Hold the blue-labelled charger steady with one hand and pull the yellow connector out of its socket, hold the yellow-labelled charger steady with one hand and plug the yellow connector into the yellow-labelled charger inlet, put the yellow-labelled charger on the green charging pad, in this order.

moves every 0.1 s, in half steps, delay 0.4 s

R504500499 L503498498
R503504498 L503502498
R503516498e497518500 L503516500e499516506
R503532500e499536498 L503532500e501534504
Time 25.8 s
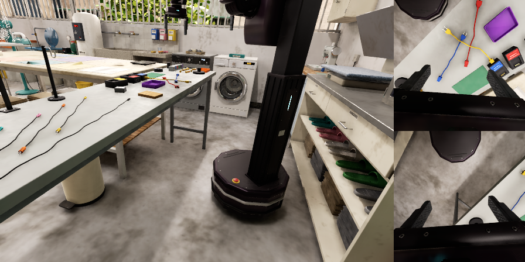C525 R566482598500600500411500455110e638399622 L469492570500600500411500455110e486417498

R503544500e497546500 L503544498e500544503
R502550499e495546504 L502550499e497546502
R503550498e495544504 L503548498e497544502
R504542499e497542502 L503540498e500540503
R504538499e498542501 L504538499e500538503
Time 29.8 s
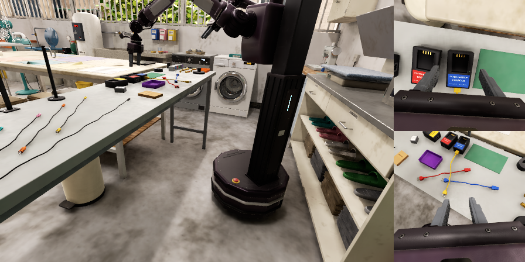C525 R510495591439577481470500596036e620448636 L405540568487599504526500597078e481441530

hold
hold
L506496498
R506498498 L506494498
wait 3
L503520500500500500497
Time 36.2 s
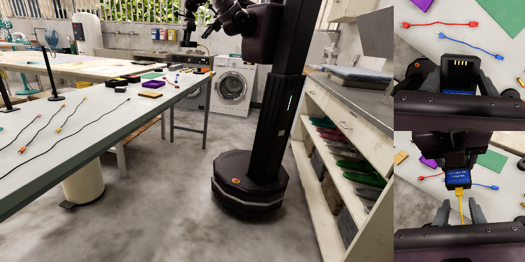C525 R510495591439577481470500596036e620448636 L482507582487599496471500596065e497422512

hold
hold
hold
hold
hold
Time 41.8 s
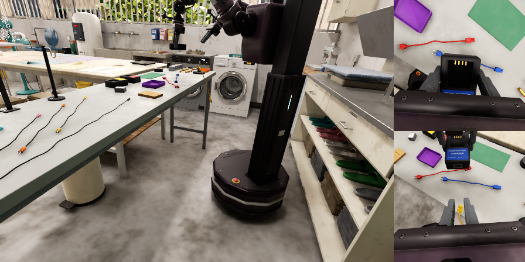C525 R508500590438577481471500596002e618451636 L460514578487599498483500598065e492426510

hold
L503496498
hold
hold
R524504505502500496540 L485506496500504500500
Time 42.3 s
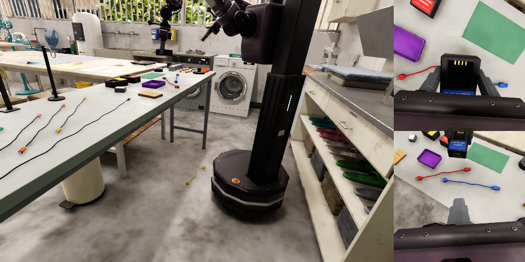C525 R508499590438577481471500596000e618450636 L447520575486599499493500600065e489429511

R550508510503500490540 L465514494500510500500
R569512515505500486540 L442526489500514500500
R580514520505500484540 L421536485500518500500
R584516522506500481540 L408540484501522502500
R586518520506500481540 L402542484501522502500
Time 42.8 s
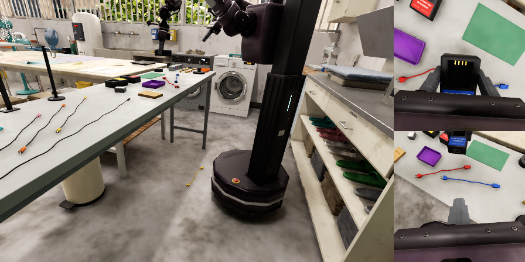C525 R513500592441579482471500596005e621450637 L442522575486599499496500600065e488430512

R582516519505500484537 L402542484501522502500
R576514518505500484500 L407546483501522502500
R560510513505500486500 L428560487501518502500
R540506507503500490500 L453576491501512502500
R522502503 L478576494501506502500
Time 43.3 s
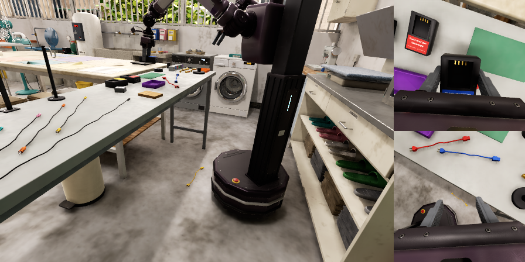C525 R535505598454588486471500596077e633448640 L417534571487599502516500599065e482439522

L496566498
L503548500
L504532499501500502514
L504514499500500500511
hold
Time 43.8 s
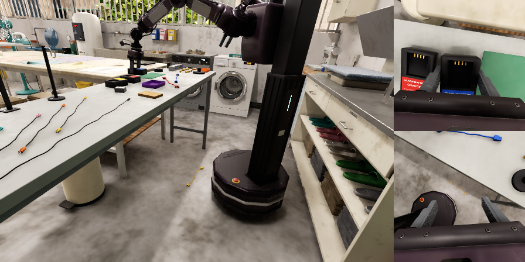C525 R544506600461591488471500596085e638448640 L405554569487599504526500597065e476452529

hold
hold
hold
hold
hold
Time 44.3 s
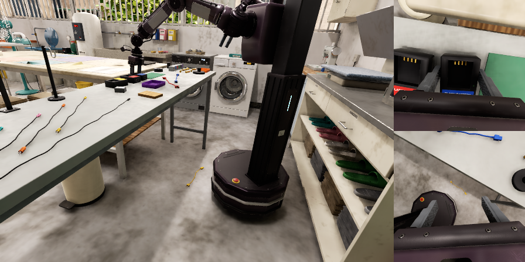C525 R544506600461591488471500596085e638448640 L405558569487599504526500597076e475454530

R506514505500514497500 L503472498
R510532513501530492494e488494497 L505444496
R514552519502548489500e482480489 L508416487500498500500
R518566527500562487490e472482486 L511402469500492500500
R520572527499568486500e461484485 L519416433499482498500
R520574527498570484486e454492485 L528444398499476496503
R520574527495570484500e454496485 L534472379498472494500
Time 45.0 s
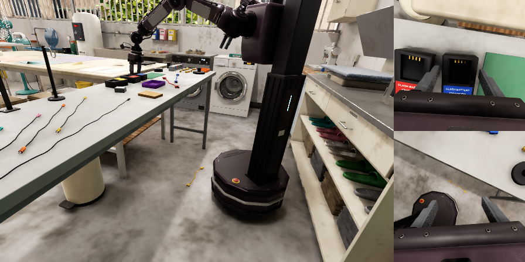C525 R545511602463593495487500599085e636446639 L405551568487599504525500597076e477448527

R522576526492572486495e457512493 L535486373498468494504
R521574524490572487500e460522497 L536494375499468496500
R522574523489570488496e463524498 L538500378499470496505
R522574523488570491500e474536505 L539502375498470494500
R521574522487572492496e480552513 L538500374498468494500
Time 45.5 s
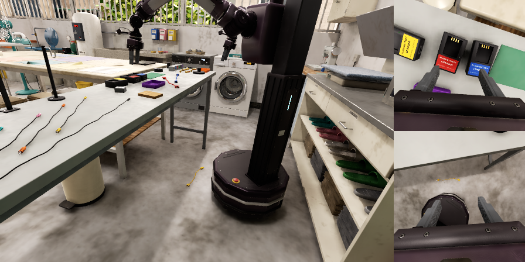C525 R549532610480597511550500587066e625444636 L411534545489599501506499600076e483440504

R518574521485572494500 L537500377501468494500
R517574520485570496496 L536500378501470494500
R516574518484570499500 L540504377501470494503
R514572519483570500495 L542502380501470494500
R514572519484570502500 L546502382500472497500
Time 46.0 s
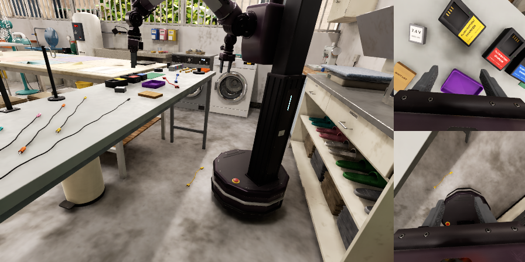C525 R555553616497600506594500535058e619456639 L421535511493600499476499597081e494438484

R513572520485568504500 L553504385500472497500
R512562519488560507500 L558504388500474497500
R508550514490550507496e533544507 L562504390500474497500
R506536511494536505500e522528503 L566506392502476499500
R505524506495524504500e511520502 L570508397502476499500
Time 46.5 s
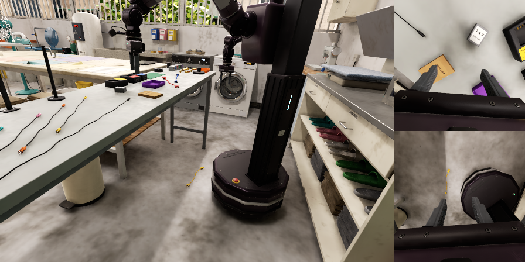C525 R558574622498600492595500468049e626475644 L432536478498600499450499586084e506436473

R504512502 L575510401500478500500
L577510407499480498500
R502498499501500502500 L565506426499484498500
L549506445500488500500e514486505
R500500500 L542504456498492501500e491464532
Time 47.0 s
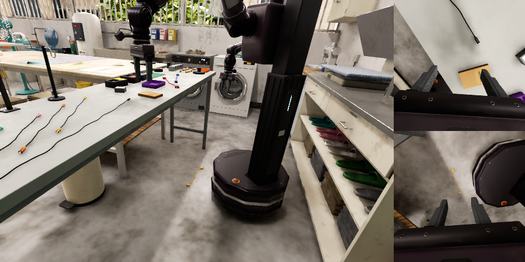C525 R560586625489598486577499436045e633483645 L450538449500600501430499572084e520435464

L545504456500492500500e483462538
L558504441500488500500e486478525
L576508418500482500500e498494507
L586510408500480500500e507506492
L585510410501482502500e513516480
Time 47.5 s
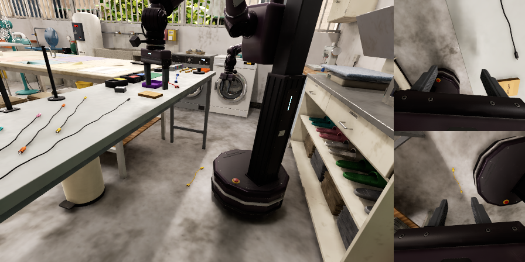C525 R560586625489598487577500436045e633483645 L465541431500600500422500563084e523429468

R503498500 L575508421498484501500e515520476
L565508431498486501500e513520478
L549506448500490500500
L533504465500492500500
L518502481
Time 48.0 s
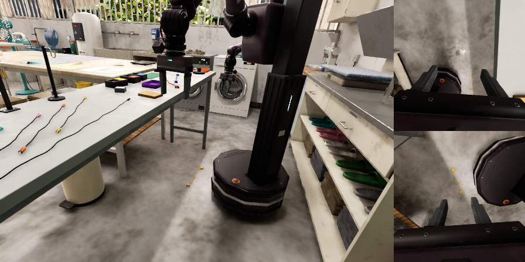C525 R560586625489598487577500436045e633483645 L486543409500600501413500549084e525431465

hold
hold
hold
hold
hold
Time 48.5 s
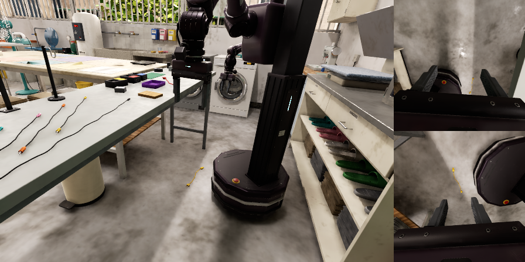C525 R560586625489598487577500436045e633483645 L495545399500600501409499542084e527434462

R500498500 L502500499
hold
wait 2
R502500499 L503500500
R502504499 L503504500
R502510499e499512498 L502510499e496512501
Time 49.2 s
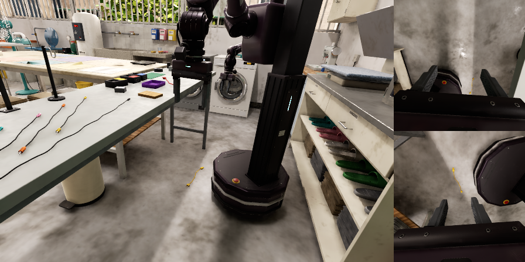C525 R559586625489598487577500436045e632483645 L495545399500600500409500542084e527434462

R503518500e500520500 L502518499e497522502
R503524500e500526500 L502524499e498528501
R502528499e500530500 L503528500e500530500
R502534499e497536500 L503534500e500536500
R502540499e497542500 L502540499e499542498
R502544499e497544500 L502544499e498544497
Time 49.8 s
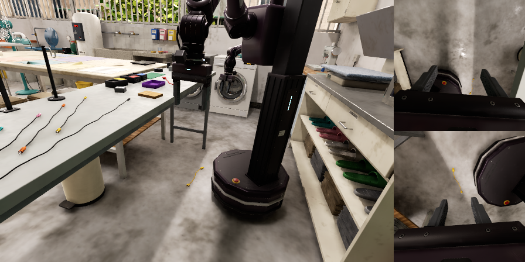C525 R559589625489598487577500436045e632487645 L495548399500600500409500542084e527438462

R502548499e497544500 L502548499e498546497
R503546500e497544500 L503546500e499546498
R503542500e500544500 L503542500e498544501
R503540500e500544500 L502542499e497544500
R502540499e497542500 L502540499e499542498
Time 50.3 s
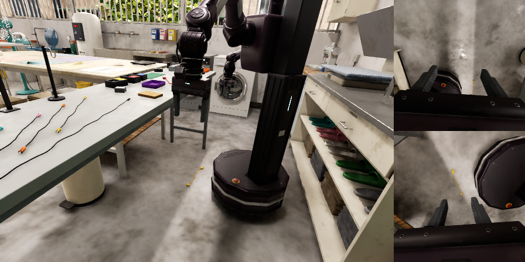C525 R559600625489598487577500436045e632499645 L495559399500600500409500542084e527449462

R502536499e497538500 L502536499e500540500
R502538499e497540500 L503538500e498540501
R503540500e499542498 L503540500e497542500
R501538502e497540500 L502538499e499542498
R500540500e497540500 L502540499e499542498
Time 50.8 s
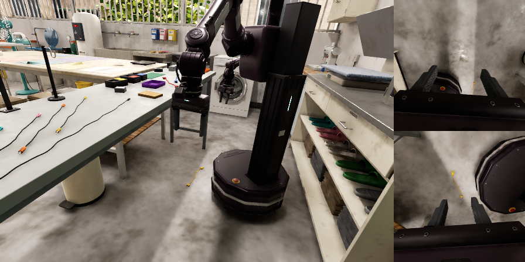C525 R559612625489598487577500436045e632510645 L495571399500600500409500542084e527461462

R502540499e497540500 L502540499e499542498
R502538499e500540500 L503538500e498540501
R502538499e500542500 L503540500e498542501
R502540499e500542500 L503540500e500544500
R503542500e497542500 L502542499e499544498
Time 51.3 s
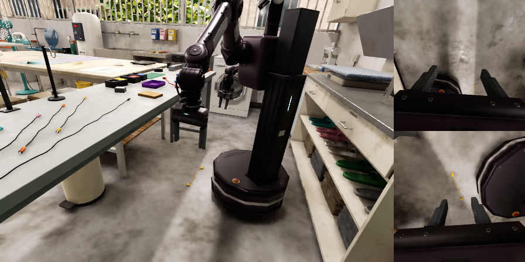C525 R559624625489598487577500436045e632521645 L495583399500600500409500542084e527472462

R501540502e497540500 L502540499e499542498
R502538499e497540500 L502538499e499542498
R502538499e500540500 L502538499e498540501
R502538499e500540500 L502538499e498540501
R502540499e497542500 L501540502e499542498
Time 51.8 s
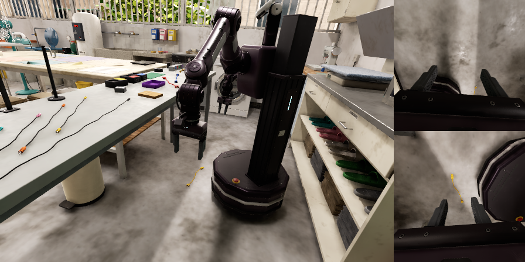C525 R560635625489598487577500436045e632533645 L495594399500600500409500542084e527484462

R500540500e497540500 L501540502e500542500
R500540500e497542500 L502542499e499544498
R503538500e500542500 L502538499e497542500
R503540500e500542500 L502538499e497540500
R500538500e497538500 L503538500e500540500
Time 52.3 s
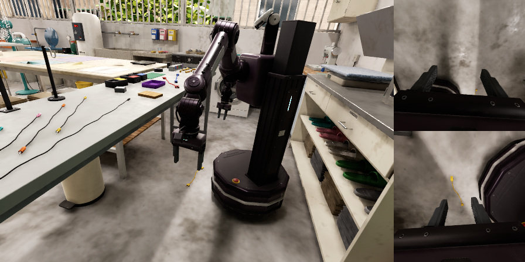C525 R560646625489598487577500436045e632544645 L495606399500600500409500542084e527495462

R500538500e497538500 L502540499e500542500
R502538499e500542500 L502540499e500542500
R502538499e500542500 L500538500e500540500
R502538499e499538498 L501536502e498540501
R500542500e497542500 L502542499e497544500
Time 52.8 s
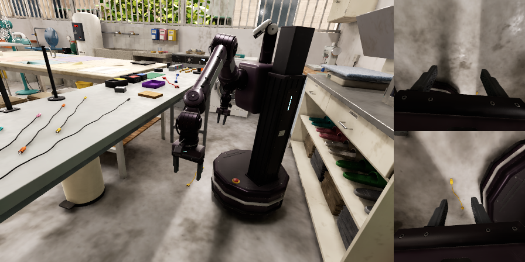C525 R559657625489598487577500436045e632555645 L495617399500600500409500542084e527506462

R500542500e499544498 L502542499e499544498
R502540499e500540500 L502540499e500540500
R503538500e500538500 L503538500e500540500
R503538500e500540500 L503540500e500542500
R500540500e500542500 L500540500e498542501
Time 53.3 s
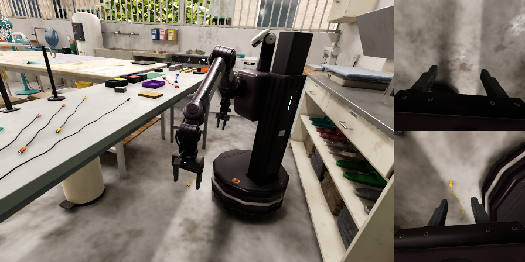C525 R559669625489598487577500436045e632567645 L495628399500600500409500542084e527518462

R500536500e500540500 L500536500e498540501
R500530500e500536500 L502530499e500536503
R500524500e500530500 L502524499e500532503
R502520499e500522500 L502518499e501524502
R502512499e500514500 L502512499e500514500
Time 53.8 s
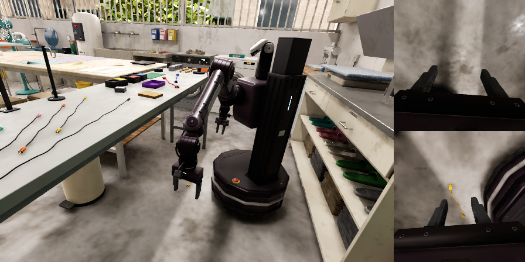C525 R559680625489598487577500436045e632578645 L495639399500600500409500542084e527529462

R500506500 Le499506498
R500502500
hold
hold
R502502499 L501502502
